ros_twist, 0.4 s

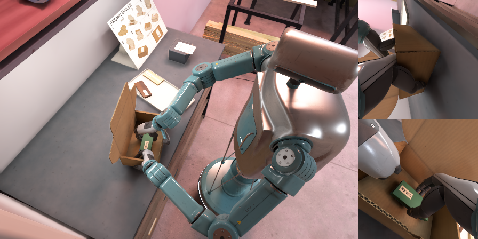R 561 48 29, 0 -6 -100, 100 -2 0, 48, tips 15 13 124, 21 75 125, 4 76 126. L 581 173 23, 66 3 -75, -3 100 2, 4, tips 15 -33 124, 22 -51 125, 5 -52 125. Base. Camera 397 540 957, 2 -56 -83, -99 -12 5

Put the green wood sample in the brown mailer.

right_twist: {linear: {x: 0.000, y: -0.001, z: -0.001}, angular: {x: 0.00, y: 0.00, z: 0.00}}
right_gripper: {position: 0.059}
right_thumb: {thumb_x: 0.000, thumb_y: -0.015, thumb_z: 0.000}
right_index: {index_x: 0.000, index_y: 0.020, index_z: 0.000}
right_middle: {middle_x: 0.000, middle_y: 0.019, middle_z: 0.000}
left_twist: {linear: {x: 0.000, y: 0.000, z: 0.000}, angular: {x: 0.00, y: 0.00, z: 0.00}}
left_gripper: {position: 0.000}
left_thumb: {thumb_x: 0.000, thumb_y: 0.000, thumb_z: 0.000}
left_index: {index_x: 0.000, index_y: 0.000, index_z: 0.000}
left_middle: {middle_x: 0.000, middle_y: 0.000, middle_z: 0.000}
cmd_vel: {linear: {x: 0.000, y: 0.000}, angular: {z: 0.000}}
